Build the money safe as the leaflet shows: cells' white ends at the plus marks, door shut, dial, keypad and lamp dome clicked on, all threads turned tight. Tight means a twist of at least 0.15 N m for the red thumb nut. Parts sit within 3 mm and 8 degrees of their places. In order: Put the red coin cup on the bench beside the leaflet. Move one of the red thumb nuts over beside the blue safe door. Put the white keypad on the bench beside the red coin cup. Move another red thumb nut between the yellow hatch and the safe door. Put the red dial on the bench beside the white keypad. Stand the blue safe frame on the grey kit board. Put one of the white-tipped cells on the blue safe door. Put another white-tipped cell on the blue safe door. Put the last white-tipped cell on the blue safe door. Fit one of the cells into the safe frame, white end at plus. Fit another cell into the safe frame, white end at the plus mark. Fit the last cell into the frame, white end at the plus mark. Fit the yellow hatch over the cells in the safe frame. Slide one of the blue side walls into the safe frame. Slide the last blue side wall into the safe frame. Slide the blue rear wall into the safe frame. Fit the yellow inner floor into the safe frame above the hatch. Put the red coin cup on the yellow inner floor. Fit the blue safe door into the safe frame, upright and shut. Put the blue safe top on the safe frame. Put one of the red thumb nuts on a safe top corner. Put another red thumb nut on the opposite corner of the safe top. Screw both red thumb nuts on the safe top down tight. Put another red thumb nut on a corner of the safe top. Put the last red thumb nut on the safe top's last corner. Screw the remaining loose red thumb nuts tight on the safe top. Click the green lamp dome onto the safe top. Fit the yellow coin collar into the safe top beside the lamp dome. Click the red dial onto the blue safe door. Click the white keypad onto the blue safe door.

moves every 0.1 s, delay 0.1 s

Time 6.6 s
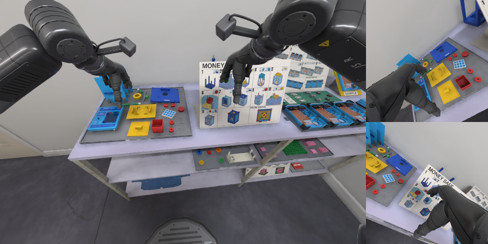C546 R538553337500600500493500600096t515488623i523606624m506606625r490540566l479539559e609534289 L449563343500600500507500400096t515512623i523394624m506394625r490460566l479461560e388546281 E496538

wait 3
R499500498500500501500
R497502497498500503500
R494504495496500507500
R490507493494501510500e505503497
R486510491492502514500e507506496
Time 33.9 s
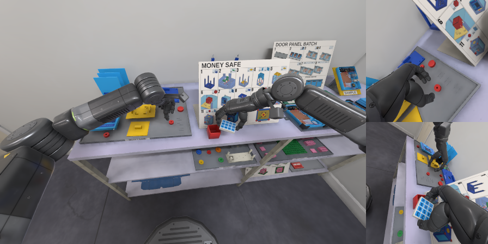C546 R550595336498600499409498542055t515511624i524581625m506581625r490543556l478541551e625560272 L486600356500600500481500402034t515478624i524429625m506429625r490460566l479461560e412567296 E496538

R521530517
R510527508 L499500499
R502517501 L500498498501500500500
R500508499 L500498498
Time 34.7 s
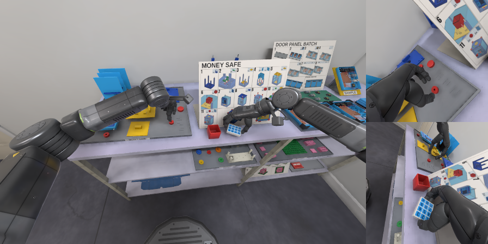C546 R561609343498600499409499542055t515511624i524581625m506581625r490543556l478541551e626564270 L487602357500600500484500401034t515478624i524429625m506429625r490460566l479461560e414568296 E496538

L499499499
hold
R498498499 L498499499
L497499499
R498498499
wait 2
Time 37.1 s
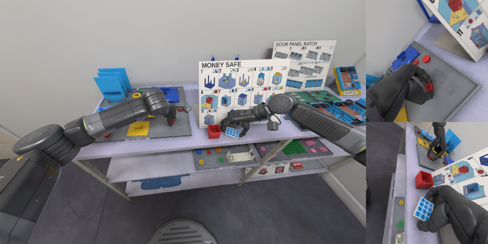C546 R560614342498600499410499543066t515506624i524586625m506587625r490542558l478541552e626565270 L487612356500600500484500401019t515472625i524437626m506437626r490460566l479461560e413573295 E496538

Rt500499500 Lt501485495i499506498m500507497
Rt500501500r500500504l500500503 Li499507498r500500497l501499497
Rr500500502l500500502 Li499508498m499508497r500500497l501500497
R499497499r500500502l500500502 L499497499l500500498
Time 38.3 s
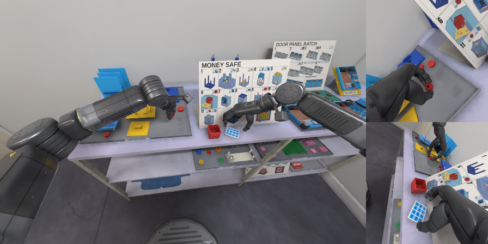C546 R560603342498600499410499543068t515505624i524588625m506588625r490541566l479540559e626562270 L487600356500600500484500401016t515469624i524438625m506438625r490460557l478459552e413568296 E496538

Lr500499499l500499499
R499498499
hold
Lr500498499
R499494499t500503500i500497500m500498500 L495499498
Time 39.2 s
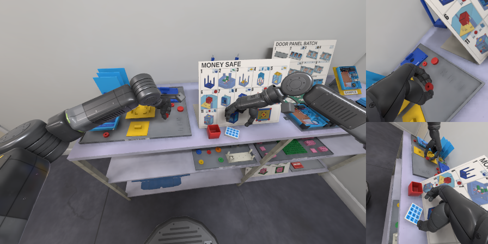C547 R560593342498600499410499543063t515509624i524586625m506586625r490541566l479540559e625560271 L478599354500600500484500401016t515469624i524438625m506438625r490457556l478458551e405567292 E496538

R498432498t500504500i500495500m500495500r500499500l500499500e491477515 L439500481e452501462
R497435497500502499500t500505500i500495500m500495500e490476515 L440500482500500499500e455499459
R491442493500506499500t500499500i500499500m500499500e491476512 L441499482e459496456
R483452487500511500500t500505500i500498500m500498500r500500499l501500500 L440500482
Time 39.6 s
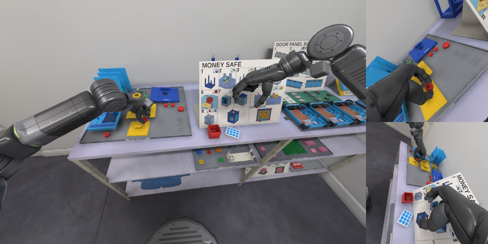C546 R560567342498600499410499544054t515513624i524581625m506582625r490540566l478539559e623551276 L455600347501600500484501401016t515469624i524438625m506438625r490457556l478458551e386567278 E496538

R472464480500518500500t500501500i500498500m500498500r500501500 L444502483501500499500
R463476474500525500500t500504500 L451506485
R455487472500531499500t500508499i500495500m500495499r500501498l500501498 L468513490
R450494475500534500500t499500500i500499500m500499500r500500501l500500501 L484517495
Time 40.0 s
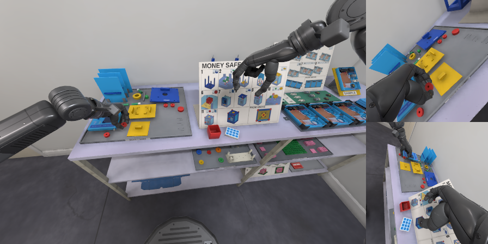C546 R551552336499600500422499563049t515516624i524579625m506580625r490540566l479539559e621544279 L434601341503600501484502401016t515469624i524438625m506438625r490457556l478458551e373566261 E496538

R450499488500533500500r500500501l500500501e474476524 L496515499
R454500504499530501500 L499508500
R459499522499526500500t500498500 L500502500
R462499537500524500500
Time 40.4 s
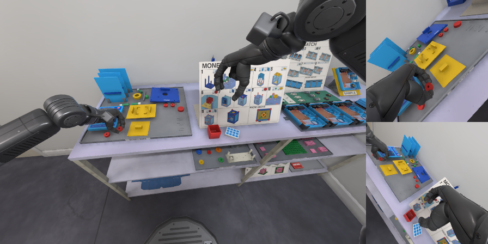C546 R532551331500600500455500589047t515516624i524578625m506578625r490541566l479539560e612535287 L430607341503600501484502401016t515469624i524438625m506438625r490457556l478458551e372567257 E496538

R465499549500521500500
R466499555501520500500 L501499499
R468499557501519500500e445488523
R468500558501519500500
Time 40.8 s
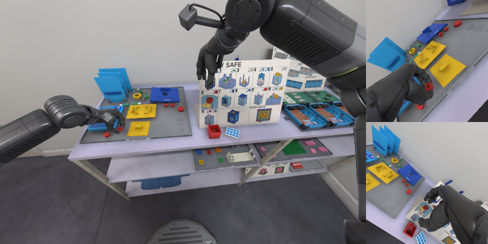C546 R518551348500600499484501599048t515515624i524578625m506578625r490541566l479539560e592530299 L430607340503600501484502401016t515469624i524438625m506438625r490457556l478458551e372567257 E496538

R469501557501519500500
R471505554501518500500
R475513546501515500500
R481524537501512500500
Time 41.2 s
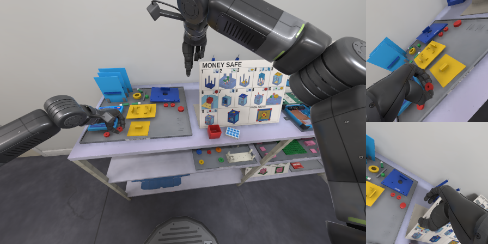C546 R505552370500600499509501600048t515515624i524578625m506578625r490541566l479539560e568527306 L430607340503600501484502401016t515469624i524438625m506438625r490457556l478458551e372567257 E496538

R488538526501508500500
R494549517501505500500e486522506
R499559508501503501500
R501563502
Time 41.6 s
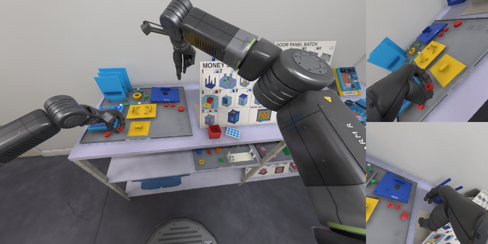C546 R499565382501600499522500598048t515515624i524578625m506578625r490541566l479539560e554533309 L430607340503600501484502401016t515469624i524438625m506438625r490457556l478458551e372567257 E496538

R501566499
R501564499
R501553499e503526502
R502540499500500500500e500518501
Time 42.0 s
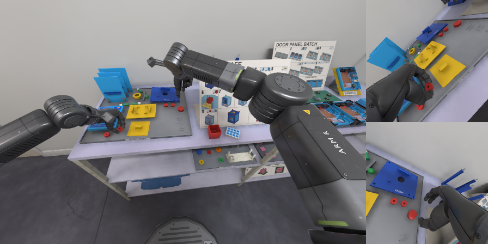C547 R498590383500600500523500597048t515515624i524578625m506578625r490541566l479539560e557546311 L430607340503600501484502401016t515469624i524438625m506438625r490457556l478458551e372567257 E496538

R501523499
R501511498 Li498508497m501506497
R501503499
L501499499
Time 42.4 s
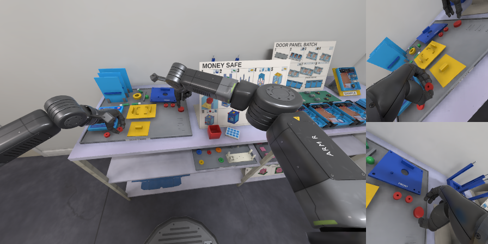C546 R499602383500600500523500597048t515515624i524578625m506578625r490541566l479539560e558551311 L430607340503600501484502401016t515470624i524439625m506438625r490457556l478458551e372567257 E496538

hold
R501498499
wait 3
R502499499 L502498499
R503499499 L503498499
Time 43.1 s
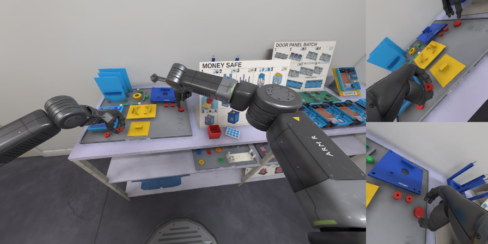C546 R499603383500600500523500597048t515515624i524578625m506578625r490541566l479539560e558551311 L430607340503600501484502401017t515470624i524439625m507438625r490457556l478458551e372567257 E496538

hold
hold
hold
R501510498500497500500 L500507500499501501500
R502520498500494500500 L500514501
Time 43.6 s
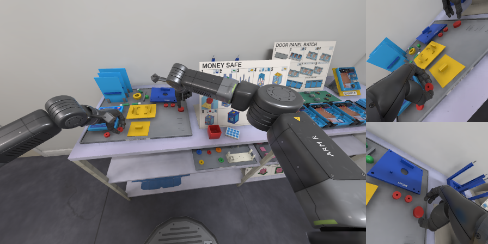C546 R499603383500600500523500597048t515515624i524578625m506578625r490541566l479539560e558551311 L431607340503600501484502401017t515470624i524439625m507438625r490457556l478458551e372567257 E496538

R503525498500494501500 L501515501499501501500
R502520499 L502509500
R501511499 L501503499
hold
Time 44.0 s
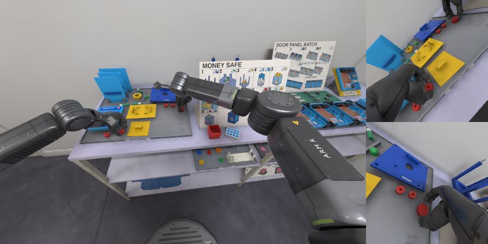C546 R499611383500600500516500599048t515515624i524578625m506578625r490541566l479539560e560556311 L430612341502600500483500402017t515470624i524439625m507438625r490457556l478458551e373569257 E496538

hold
hold
Rt500505500i500495500m500495500 Lt500493498i499504499m500503499
Lt499500500i500501500m500501500
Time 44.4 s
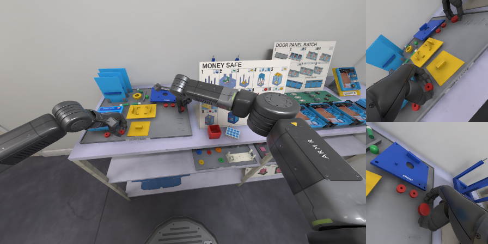C546 R499612383500600500516500599048t515516624i524578625m506578625r490541566l479539560e560557311 L430612341502600500483500402017t515470624i524439625m507438625r490457556l478458551e373569257 E496538

Rt500505500i500495500m500495500 Lt500501500i500499500m500499500
Rt500504500i500495500m500495500 Lt500501500i500498500m500498500
Rt500504500i500495500m500495500 Lt501501500i500497500m500497500
Rt500504500i500495500m500495500 Lt500502500i500497500m500497500
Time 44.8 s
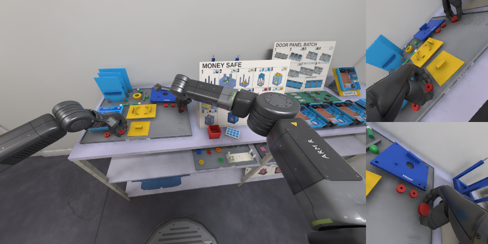C546 R499612383500600500516500599035t515521624i524571625m506571625r490541566l479539560e560557311 L430612341502600500483500402021t515472624i524437625m507436625r490457556l478458551e373569257 E496538

Rt500504500i500495500m500495500 Lt500503500i500497500m500497500
Rt500501500i500499500m500499500 Li500496500m500497500r500501502l500500502
Rt501507499i499497499m500498499r500500499l500500499 Lr500502506l501502505
Rt501513497i499495498m500496497r500500497l500500497 Lr500501504l500501503
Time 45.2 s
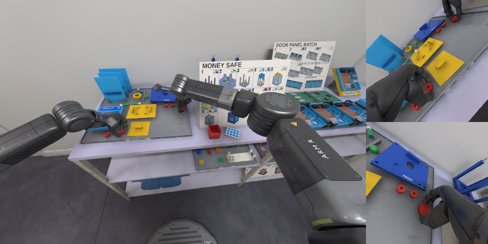C546 R499612383500600500516500599032t515522625i524568626m506568626r490541566l479539560e560557311 L430612341502600500483500402027t515475624i524433625m507432625r490458557l478458552e373569257 E496538

Rt501515496i499493498m500494497l501500497 Li500499500r500501503l501502505
Rr500500497 Lm499499500r500502504l500501504
Rt501514497i499492498m500492498r500500497l501501497
Ll500500502
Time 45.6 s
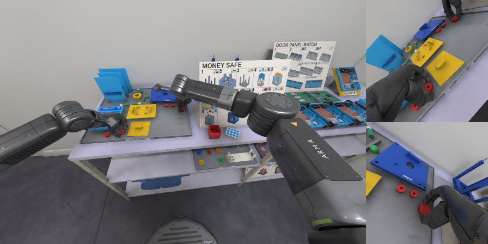C546 R499612383500600500516500599029t515524624i524568625m506568625r490540563l479539557e560557311 L430612341502600500483500402029t515475624i524431625m506431625r490460563l478461558e373569257 E496538

R501497499r500500497l500500498 L501496499r500500502
R501494499r500500497l500500498 L501493499
R501489499 L501487499r500499501
R501482499m500493498r500501497l500501498 L501483500r500499501
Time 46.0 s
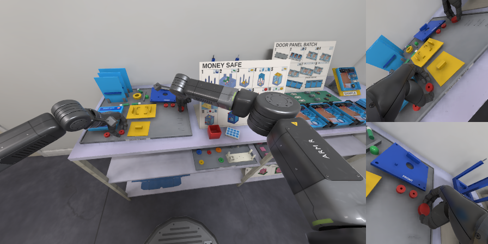C546 R499611383500600500516500599029t515524624i524568625m506568625r490540559l479540553e560557311 L430611340502600500483500402029t515475624i524431625m506431625r490461565l478461559e373569257 E496538

R501476499 L501478500
R501473499e499484500 L501474499
R501476499r499501499l500501499 L501476499
R501483499 L501483499
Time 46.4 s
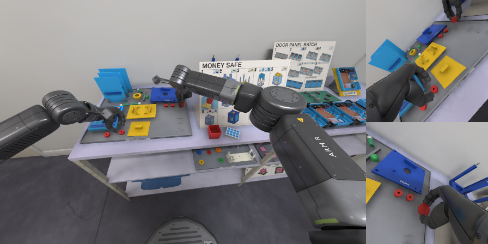C546 R499602383499600500516500599029t515524624i524568625m507568625r491541557l479541552e561553311 L430603341502600500483500402029t515475624i524431625m506431625r490460566l478461559e373567258 E496538

R501492499 L501492499
Rr500501499
hold
hold
R501474499 L479485497502504501500t500504500i500497500m500497500e491489485
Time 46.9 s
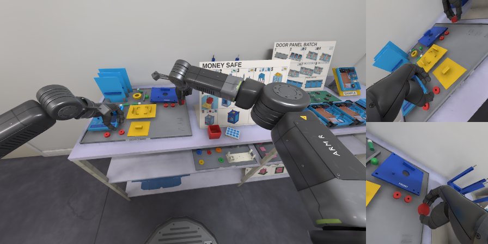C546 R499599383500600500516500599029t515524624i524568625m507568625r490542556l478541551e561550311 L430600341502600500483500402029t515475624i524431625m506431625r490460566l478461559e373565259 E496538

R501449499 L457471495503508501500
R501431498 L441461494504510501500t500506500i500494500m500495500
R501432497 L441462493504511501500t500503500i500497500m500498500
R502433499e488465494 L442462495504510502500t500505500i500495500m500495500
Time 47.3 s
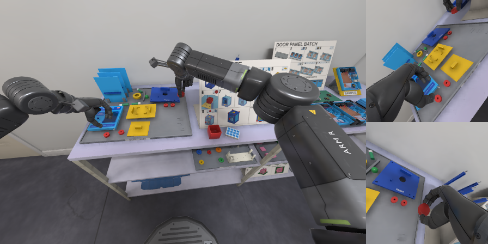C546 R499584382499600500517500599029t515524624i524568625m507568625r490543556l478541551e560543310 L417591339501600503474503403037t515479624i524428625m506427625r490460566l478461559e368560250 E496538

R502434500 L443462495504510502500
R502435499 L443462495504511502500i500497500
R504437497 L442463494504511501500
R511444494500501499500 L442463494504511502500
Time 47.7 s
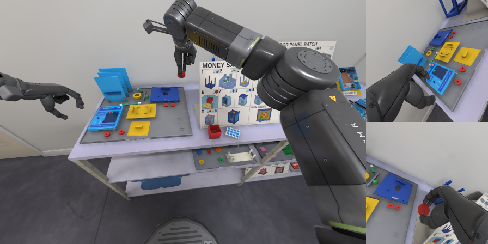C546 R500559383499600500516500599029t515524624i524568625m507568625r490543556l478541551e555530308 L394577338499600508461508408046t515484624i524423625m506423625r490460566l478461559e366556241 E496538

R519453491500503499500 L445464494504510502500
R531466487500506500500 L454469495503509502500
R542476483501508500500e534485494 L465475496502507501500
R551487478500509499500 L479484497501504501500
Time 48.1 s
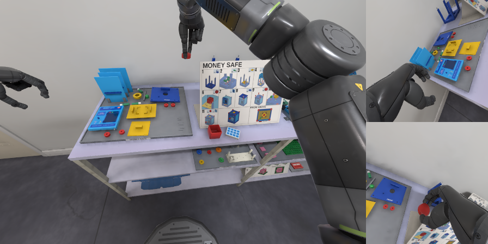C546 R506540380500600500520500598029t515524624i524568625m507568625r490543556l478541551e556521305 L373564336500599514449512415047t515484624i524422625m506422625r490460566l478461559e366554243 E496538

R557494474500510499500 L490491498501502501500
R560498472500511499500 L496496498
R561499472500511499500
R561499473499511499500e549503483
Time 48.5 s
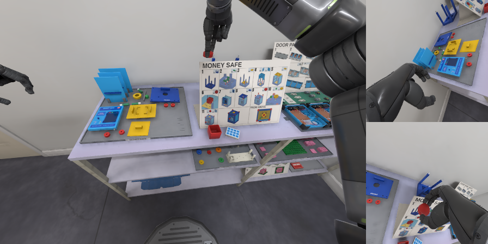C546 R527537371501600501533499594029t515524624i524568625m507568625r490543556l478541551e576519301 L366560336500599515445512417047t515484624i524422625m506422625r490460566l478461559e367553245 E496538

R561499473499511500500e548498477
R561499473499511500500e545495473 Le500497500
R561499473500511499500e543492468
R560500473500511499500e540494467
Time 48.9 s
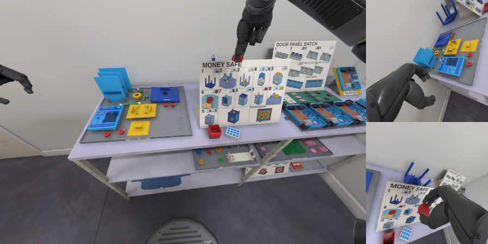C547 R550537360502600501547499588029t515524624i524568625m507568625r490543556l478541551e596519293 L366560336500599515445512417047t515484624i524422625m506422625r490460566l478461559e366552245 E496538

R558503474499511499500e537497466
R551510477499510499500t502515497i499493499e532504472
R543520481499508499500e529511476
R531532486500506499500e525519483 L501499500
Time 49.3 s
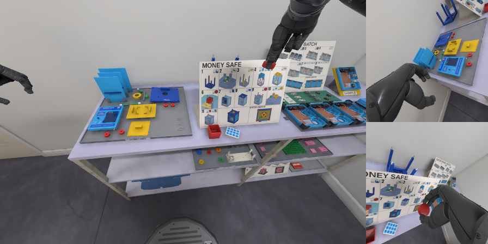C546 R572538351503600500559498581029t515524624i524568625m507568625r490543556l478541551e611518280 L366560336500599515445512417047t515484624i524422625m506422625r490460566l478461559e366552245 E496538

R521542491500504500500
R511553495
R505560498
R502564499e510524498
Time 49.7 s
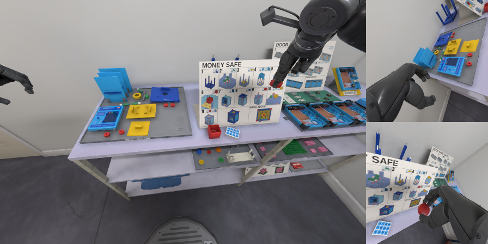C546 R581554347503600500564498577029t515524624i524568626m507568625r490543556l478541551e619527275 L365560336499599515445512417047t515484624i524422625m506422625r490460566l478461559e366552246 E496538

R501565499e509523498
R501564499
R501564499
R501562499
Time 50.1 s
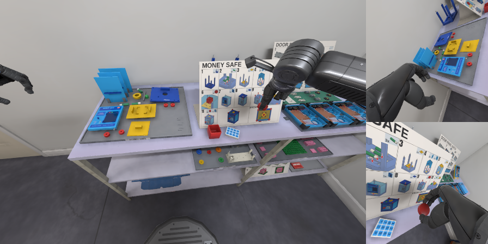C546 R581580347504600500564498577029t516524624i524568626m507568625r490543556l478541551e623536274 L366560336499599515445512417047t515484624i524422625m506422625r490460566l478461559e366552245 E496538

R501559498
R501548498
R500534499
R500519499
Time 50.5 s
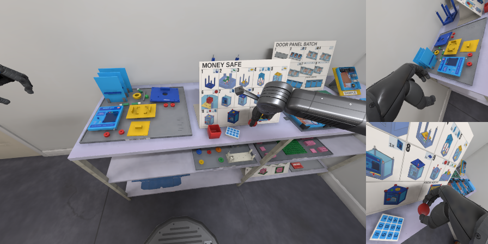C546 R581602346504600500564498577029t516524624i524568626m507568625r490543556l478541551e624545275 L366560336499599515445512417047t515484624i524422625m506422625r490460566l478461559e366552245 E496538

R500508500
R501502499
hold
hold
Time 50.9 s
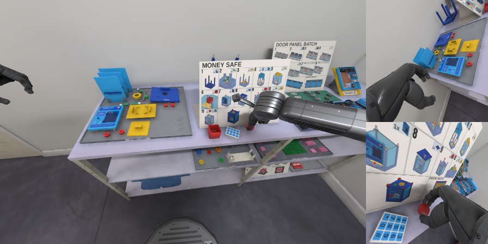C546 R581608347503600500564498577029t516524624i524568626m507568625r490543556l478541551e623547276 L366560336499599515445512417047t515484624i524422625m506422625r490460566l478461559e366552245 E496538

hold
R500507499
R499515499501500501500e499503502
R499516498e500503501
R500510499e499501501
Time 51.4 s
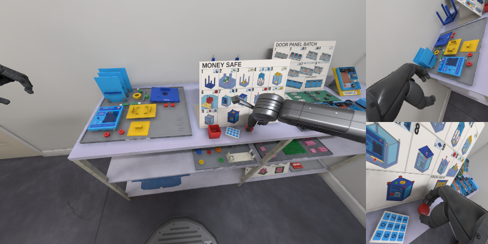C546 R581611346503600500564498577029t516524624i524568626m507568625r490543556l478541551e623548276 L365560336499599515445512417047t515484624i524422625m506422625r490460566l478461559e366552245 E496538

R501504499
Rt501511497i499494498m499495498
Rt500504499i500498499m500498499
Rt500499500i500501500m500501500
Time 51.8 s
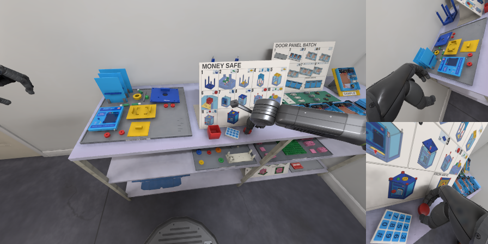C546 R581614347503600501564498577029t516524624i524568626m506568625r490543556l478541551e623549277 L366560336499599515445512417047t515484624i524422625m506422625r490460566l478461559e366552246 E496538

Rt500499500i500502500
Rt500498500i500502500m500502500
Rt500498500i500502500m500503500
Rt500495500i500506500m500506500r500499501l500499501
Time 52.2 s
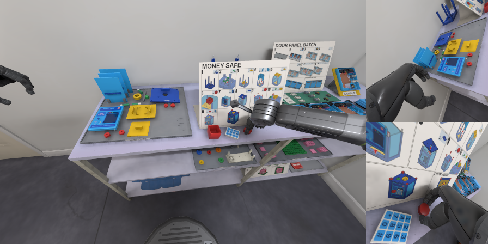C546 R581614347503600501564498577033t515522624i524570625m506570625r490543556l478541551e623548277 L365560336499599515445512417047t515484624i524422625m506422625r490460566l478461559e366552245 E496538

Rm500506500r500497503l501498503
Rr500498506l501498506
Rl500500504
Rr500500503l500500502
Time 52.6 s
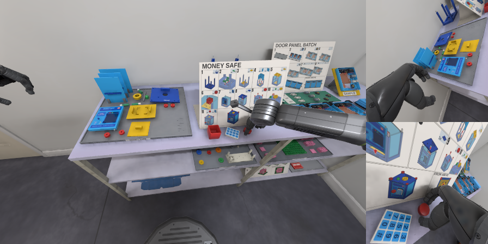C546 R581614347503600501564498577044t515517624i524576625m506576625r490540559l479539554e623548277 L366560336499599515445512417047t515484624i524422625m506422625r490460566l478461559e366552246 E496538

Ri499500500r500500502l500499502
R500498499r500500502l501499503
R500494499r500500502l500500502
R500487499r500500502l500500502
R501473499r500500502
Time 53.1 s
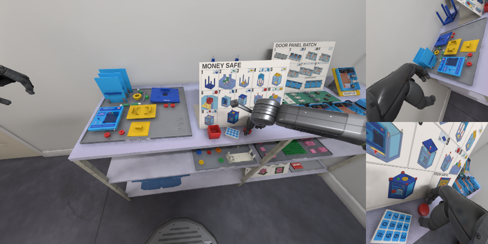C546 R581614347503600501564498577045t515517624i523576625m506577625r490540564l479539559e623548277 L366560336499599515445512417047t515484624i524422625m506422625r490460566l478461559e366552245 E496538

R501460499
R501452499
R500451499
R500454500e499484499
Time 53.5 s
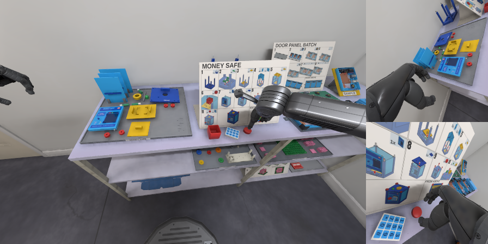C546 R581598346503600501564498577045t515517624i523576625m506577625r490540566l478539560e624544275 L366560336499599515445512417047t515484624i524422625m506422625r490460566l478461559e366552246 E496538

R500462500e498485499
R501474499e498490500
R501485499e499494500
R501495499
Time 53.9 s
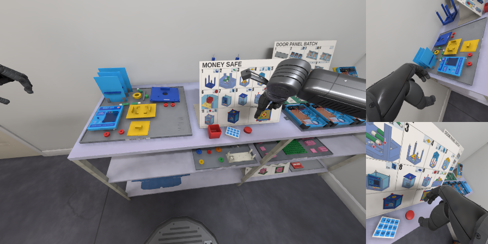C546 R581585346503600501564498577045t515517624i523576625m506577625r490540566l478539560e624539274 L366560336499599515445512417047t515484624i524422625m506422625r490460566l478461559e366552245 E496538

hold
hold
R501499499
hold
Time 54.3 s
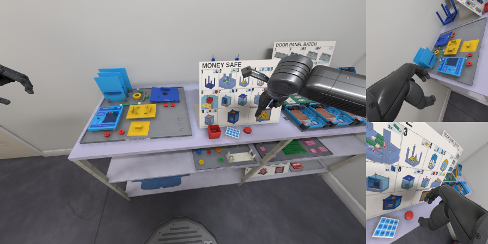C546 R581584346503600501564498577045t515517624i523576625m506577625r490540566l478539560e623539274 L366560336499599515445512417047t515484624i524422625m506422625r490460566l478461559e366552245 E496538

B501500498
B502501491
B505501480
B507501470
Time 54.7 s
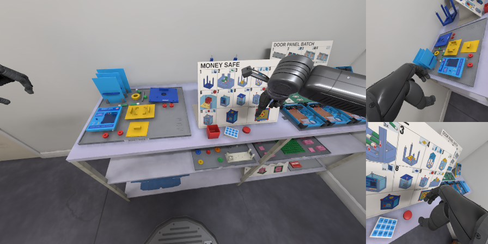C546 R581584347503600501564498577045t515517624i523576625m506577625r490540566l478539560e623539275 L365560336499599515445512417047t515484624i524422625m506422625r490460566l478461559e366552244 E496538

B510502460
B512503451
B514503443
B515503436
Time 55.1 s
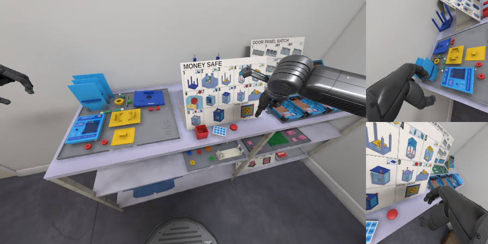C546 R581584347503600501564498577045t515517624i523576625m506577625r490540566l478539560e622539276 L366560336500599515445512417047t515484624i524422625m506422625r490460566l478461559e366552242 E496538

B517503430
B518503426
B519503422
B520503419
